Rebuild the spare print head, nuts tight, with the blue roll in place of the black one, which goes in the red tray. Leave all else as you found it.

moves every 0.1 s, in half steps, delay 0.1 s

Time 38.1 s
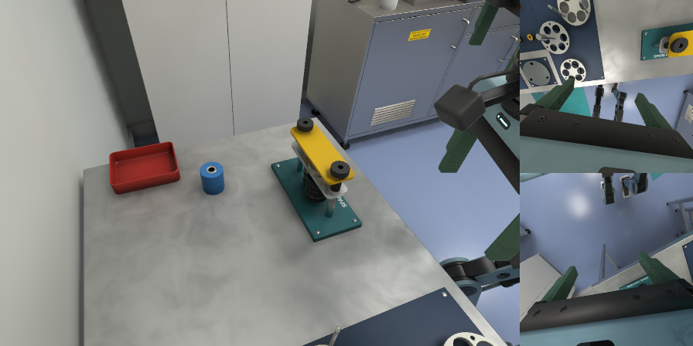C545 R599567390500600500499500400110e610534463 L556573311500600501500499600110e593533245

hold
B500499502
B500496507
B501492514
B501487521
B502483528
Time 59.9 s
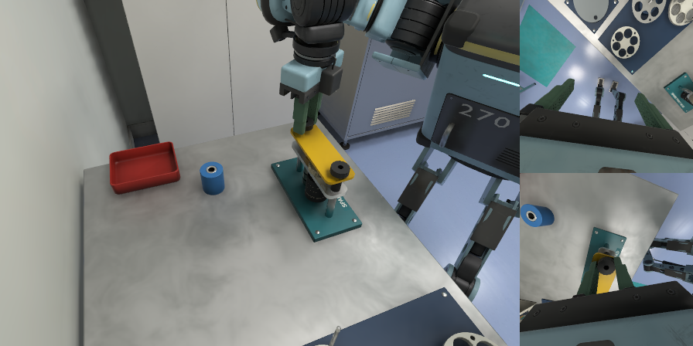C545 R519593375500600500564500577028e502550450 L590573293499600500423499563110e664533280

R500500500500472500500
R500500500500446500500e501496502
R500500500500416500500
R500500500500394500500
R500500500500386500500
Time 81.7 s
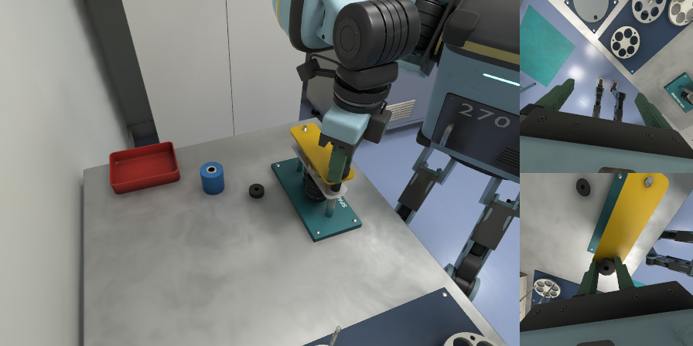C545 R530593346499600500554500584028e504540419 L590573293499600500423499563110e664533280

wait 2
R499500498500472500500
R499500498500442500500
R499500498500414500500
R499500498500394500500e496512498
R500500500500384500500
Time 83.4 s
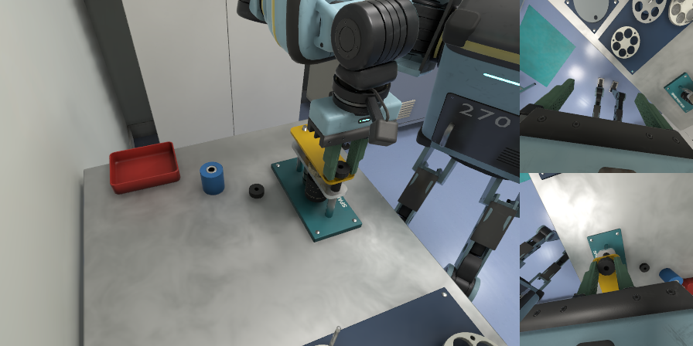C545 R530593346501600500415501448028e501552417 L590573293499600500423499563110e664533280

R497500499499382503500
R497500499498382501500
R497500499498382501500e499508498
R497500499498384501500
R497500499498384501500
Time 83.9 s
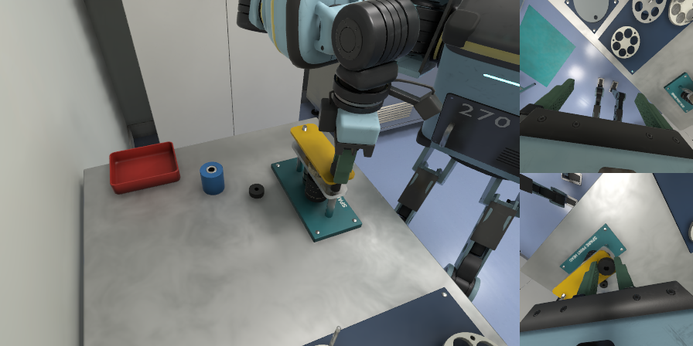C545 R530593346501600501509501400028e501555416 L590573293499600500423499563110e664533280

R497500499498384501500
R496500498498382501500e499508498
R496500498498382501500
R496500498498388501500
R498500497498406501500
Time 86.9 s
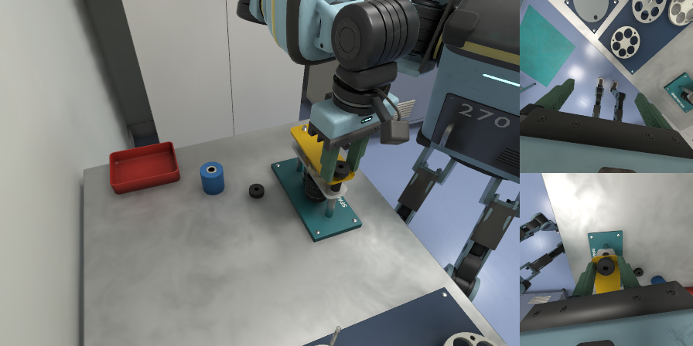C545 R530593346500600500404500472039e502550417 L590573293499600500423499563110e664533280

R500500500500618500500e503484505
R500498500500616500500
R500500500500616500500
R500500500500616500500e505482504
R500500500500616500500
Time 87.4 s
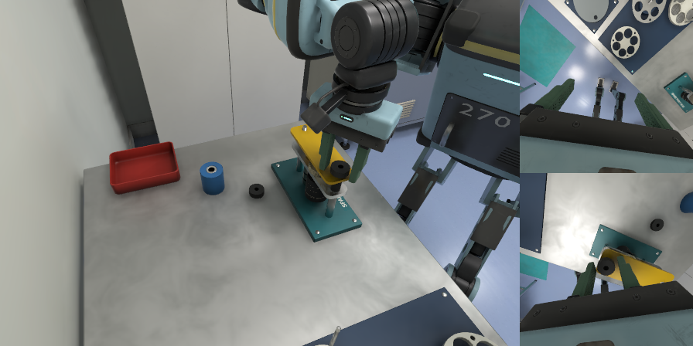C545 R530593346500600500432500573039e503545418 L590573293499600500423499563110e664533280

R500500500500616500500
R500500500500618500500e507480503
R500500500500614500500
R500500500500594500500
R498500501500572500461
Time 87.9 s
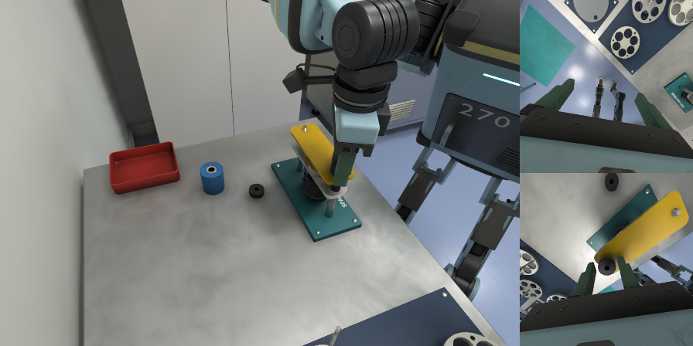C545 R530593346500600500532500595039e504541419 L590573293499600500423499563110e664533280

R500500500500540500500
hold
hold
R499500498500496500500
R499500498500472500500
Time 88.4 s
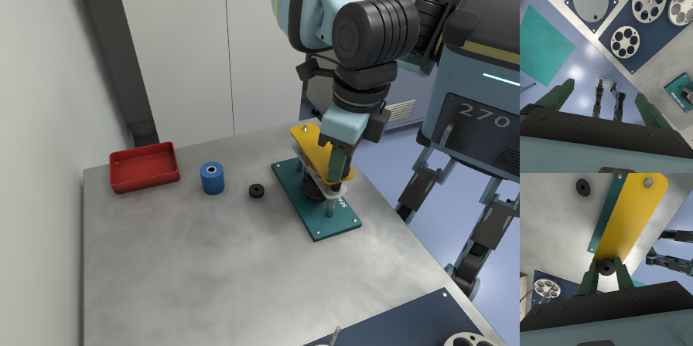C545 R530593346500600500554500584028e504540419 L590573293499600500423499563110e664533280

R499500498500444500500e498504501
R501500497500414500500
R502500499500394500500
R500500500500384500500
R500500500500382500500e494516499
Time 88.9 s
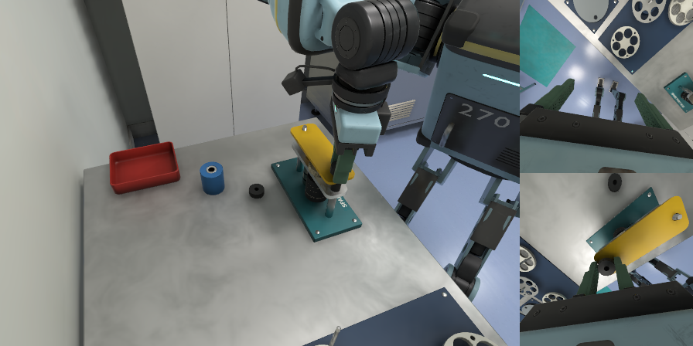C545 R530593346500600500497500600028e503543419 L589573293499600500423499563110e664533280

R500500500500384500500
R500500500500384500500
R500500500500384500500e496514498
R500500500500382500500
R498498501500382500500
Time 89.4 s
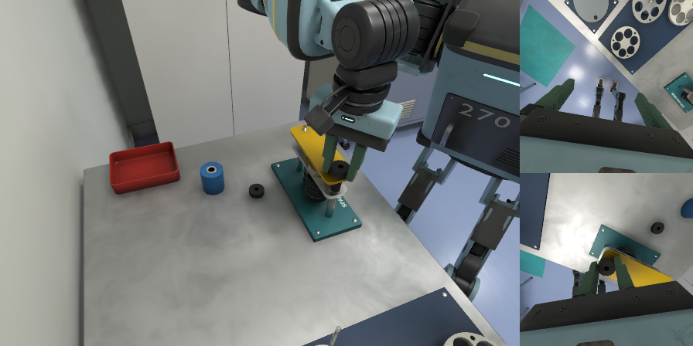C545 R530593346500600500405500533028e502548417 L590573293499600500423499563110e664533280

R498498501500384500500e497510499
R498498501500384500500
R498498501500384500500
R497498502500382500500
R497498502500382500500e497512499
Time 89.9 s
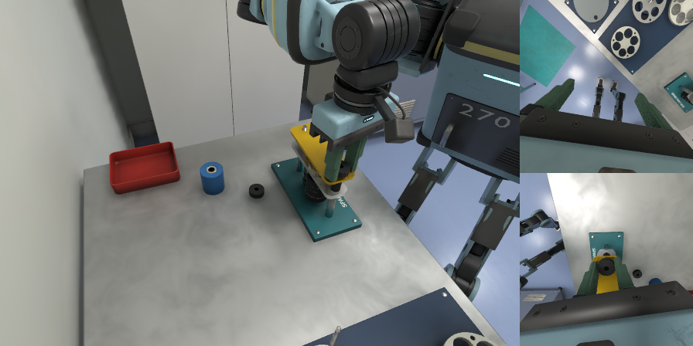C545 R530593346501600500428501430028e501553416 L590573293499600500423499563110e664533280

R496498501498384501500
R496498501498384501500
R496498501499384503500e499508496
R494498499498382501500
R496498498498382501500
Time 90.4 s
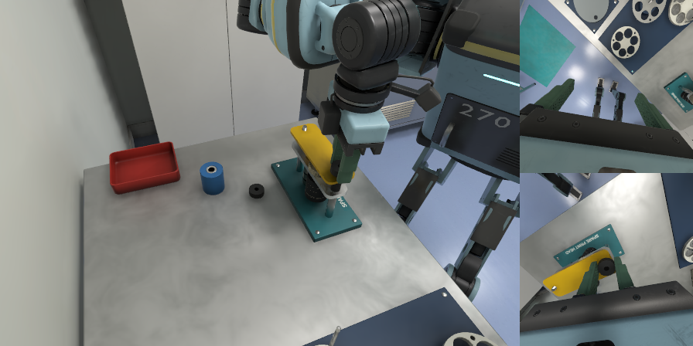C545 R530593346500600501530500405028e500556415 L590573293499600500423499563110e664533280

R496498498498384501500e499510496
R496498498498384501500
R496498498498388501500
R498498497498406501500e500502500
R498498497498430501500
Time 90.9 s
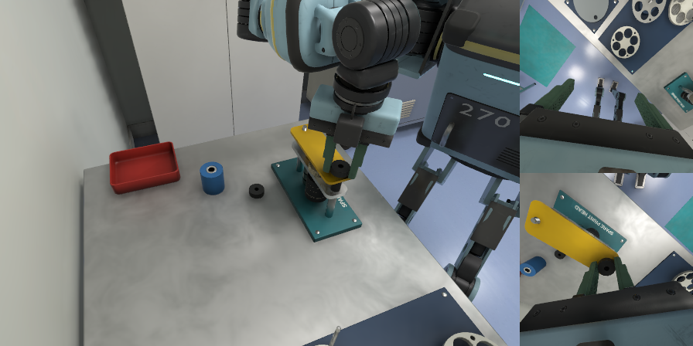C545 R530593347500600501596500472028e500559415 L590573293499600500423499563110e664533280

R498498497498460501500
hold
hold
hold
R498498497498502501510
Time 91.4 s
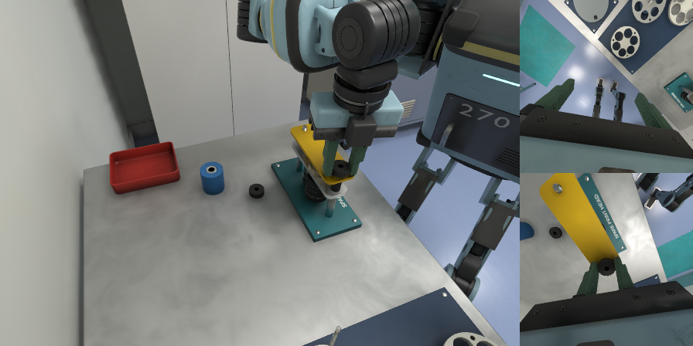C545 R530593347500600501600500506028e500559414 L590573293499600500423499563110e664533280

hold
hold
hold
R500500500500514500500
R500500500500540500500
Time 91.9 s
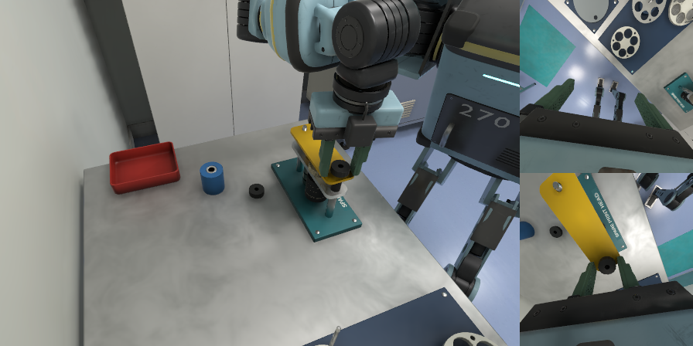C545 R530593346500600500600500501038e500559414 L590573293499600500423499563110e664533280

R502502499500570500500
R502502499500596500500
R500500500500610500500e500488507
R500498500499616498500
R500498500499618498500
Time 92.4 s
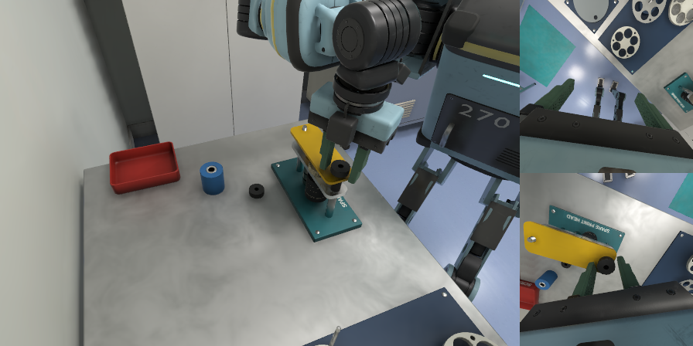C545 R530593346500600500572500431038e500557415 L590573293499600500423499563110e664533280

R500500500500618500500e502484503
R500500500500616500500
R500500500500616500500
R499502503500618500500e502488506
R500500500500618500500
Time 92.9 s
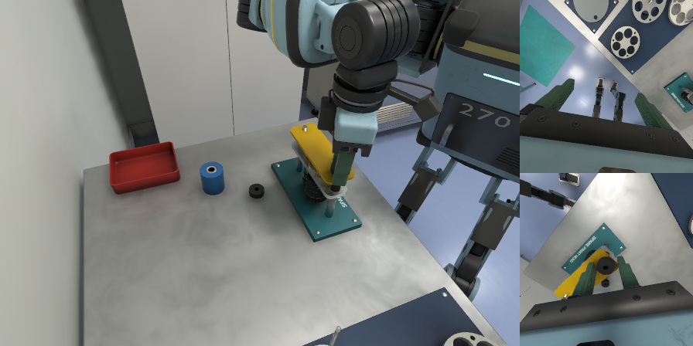C545 R530593346500600501471501404038e501554416 L590573293499600500423499563110e664533280

R500500500500618500500e503480508
R500500500498616501500
R500500500498616501500
R500500500499618498500
R500500500499616498500e503484505
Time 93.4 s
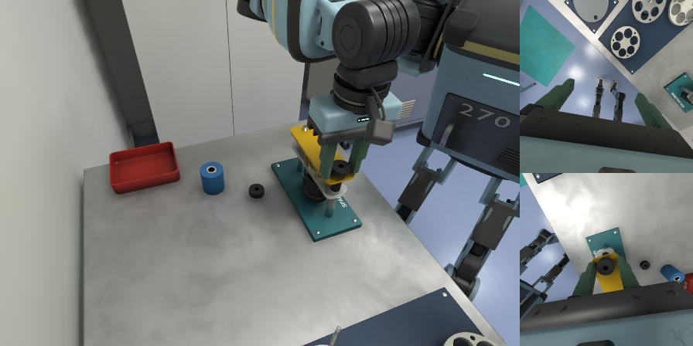C545 R530593346500600500401500484038e501550417 L590573293499600500423499563110e664533280

R500500500500616500500
R500498500500616500500
R500500500500616500500e505482504
R500500500500618500500
R500500500500618500500
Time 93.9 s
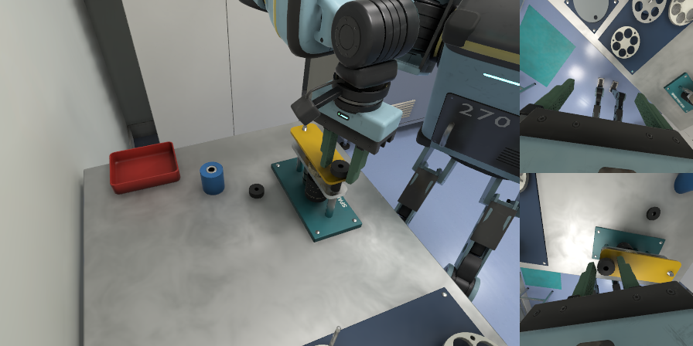C545 R530593346500600500441500581038e502546418 L590573293499600500423499563110e664533280

R500500500500616500500e507480503
R500500500500616500500
R500500500500606500500
R500500500500584500500
R500500500500554500461
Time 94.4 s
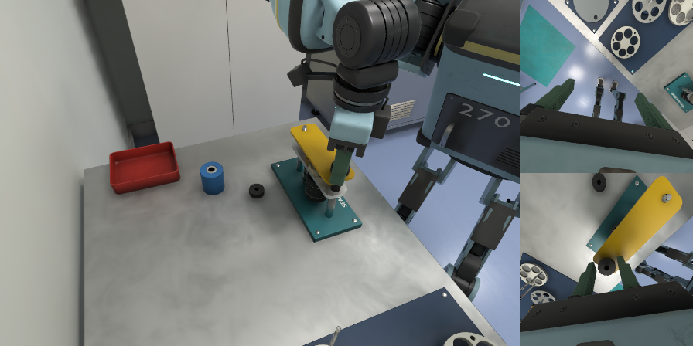C545 R530593346500600500539500592038e504541419 L590573293499600500423499563110e664533280

R500500500500524500500
hold
hold
R499500498500486500500
R499500498500460500500e499500503
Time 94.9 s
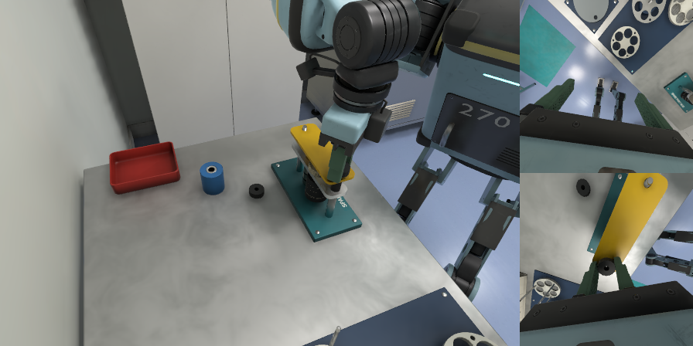C545 R530593346500600500551500586028e504541419 L590573293499600500423499563110e664533280

R499500498500430500500
R499500498500402500500
R500498500500386500500
R500498500500384500500e494516499
R500498500500384500500
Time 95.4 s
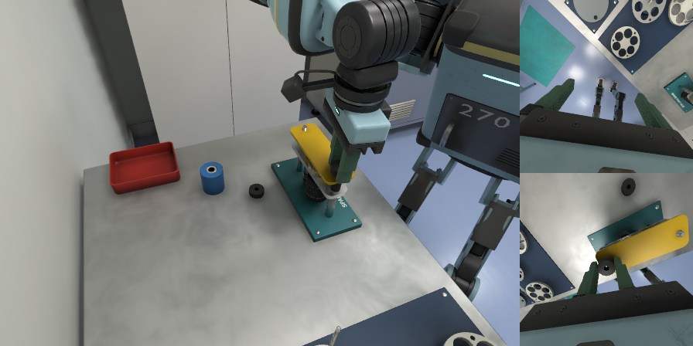C545 R530593346500600500465500594028e503544418 L590573293499600500423499563110e664533280

R500498500500382500500
R500498500500382500500e496514498
R500498500500384500500
R498498501500384500500
R498498501500384500500e498510497
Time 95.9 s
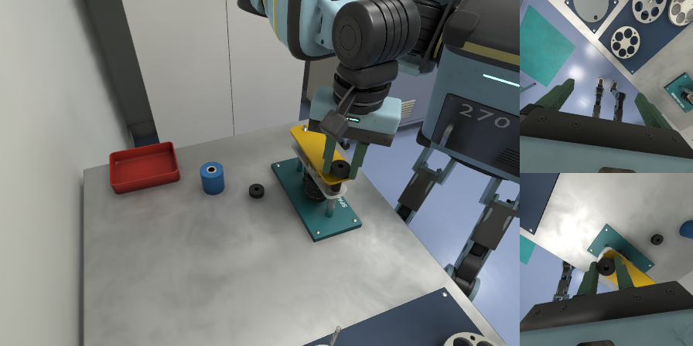C545 R530593346500600500401500511028e502549417 L590573293499600500423499563110e664533280

R498498501501382502500
R498498501500382500500
R498498501500382500500
R498498501501384502500e497510499
R497498499501382502500
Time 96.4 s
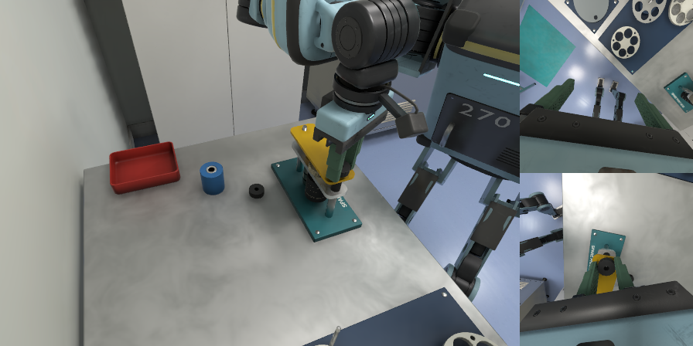C545 R530593346501600500445500416028e501553416 L590573293499600500423499563110e664533280

R497498499501382502500
R497498499499384503500e499508496
R497498499498384501500
R497498499500382500500
R496498498499382503500
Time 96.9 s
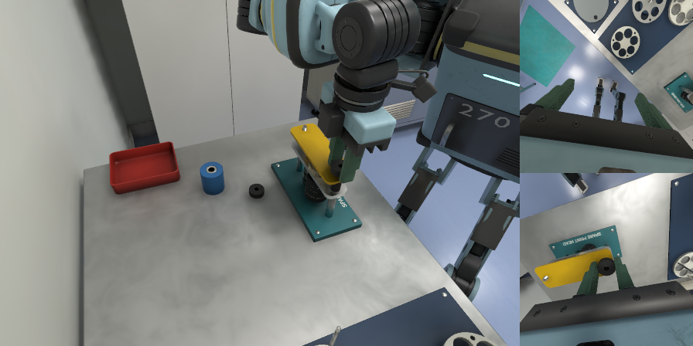C545 R530593346501600501540500408028e501556416 L590573293499600500423499563110e664533280

R496498498498384501500e499508498
R496498498500384500500
R498498497498396501500
R498498497498416501500
R498498497498444501500
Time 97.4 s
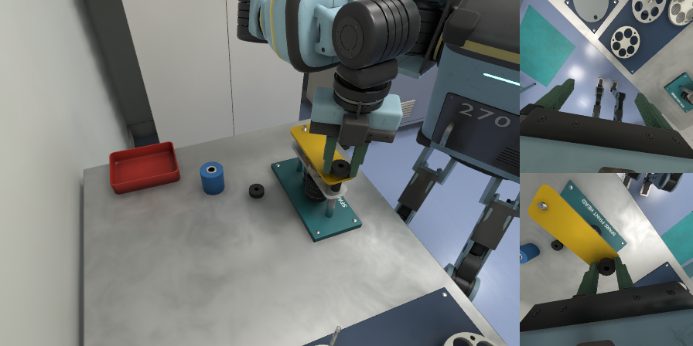C545 R530593347500600501600500495028e500560414 L590573293499600500423499563110e664533280

R498498497498476501500
hold
hold
R498498497498500501510
Re500492500
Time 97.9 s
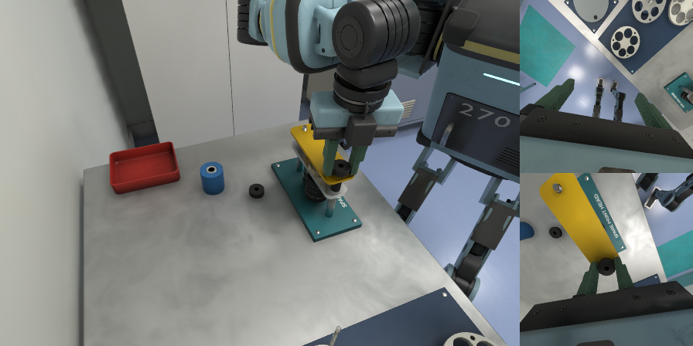C545 R530593346500600500600500506035e500560414 L590573293499600500423499563110e664533280

hold
hold
R501502502500506500500
R500500500500528500500
R500500500500554500500e502486503
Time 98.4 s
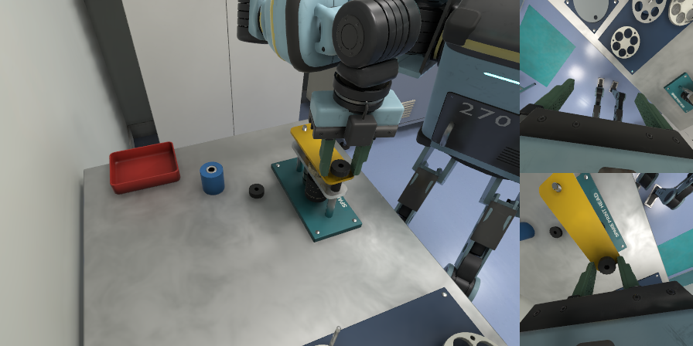C545 R530593346500600500600500497038e500559414 L590573293499600500423499563110e664532280

R500500500500584500500e504466509
R500500500500606500500
R501500502499614498500e503480508
R500500500499618498500
R500500500500618500500
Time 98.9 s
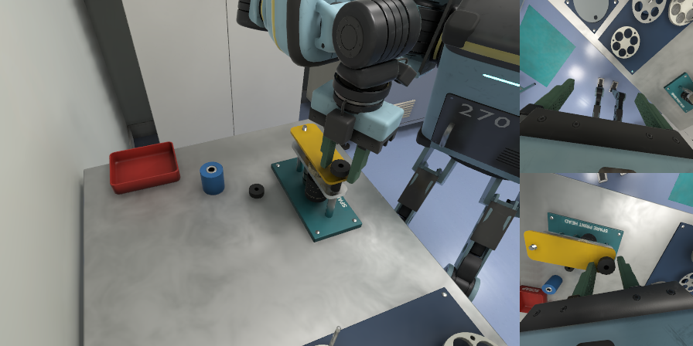C545 R530593346500600500564500423038e501554416 L590573293499600500423499563110e664533280

R500500500500616500500e502486503
R500498500500616500500
R500500500499618498500
R502502499499618498500e503484505
R500500500500616500500
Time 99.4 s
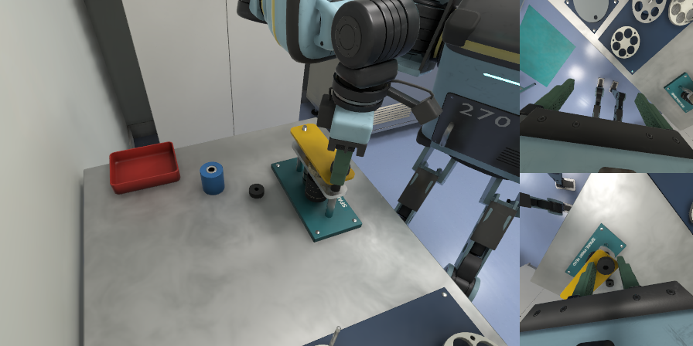C545 R530593346501600500450500414038e502549417 L590573293499600500423499563110e664533280

R500498500500616500500
R500500500500616500500e503486505
R500500500500612500500
R500500500500608500500
R500500500500610500500
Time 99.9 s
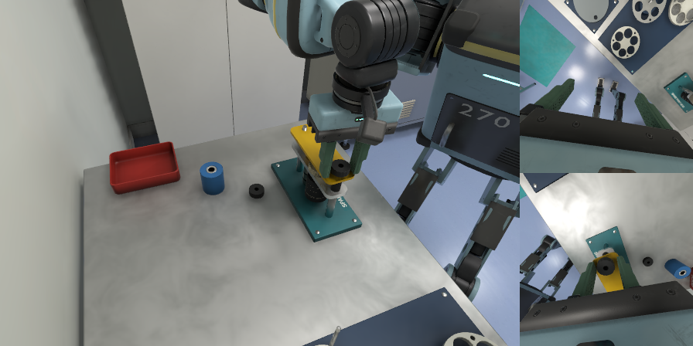C545 R530593346500600500400500492038e502546418 L590573293499600500423499563110e664533280

R500500500500614500500
R500500500500616500500
R500500500500618500500e506480506
R500500500500616500500
R500500500500616500500
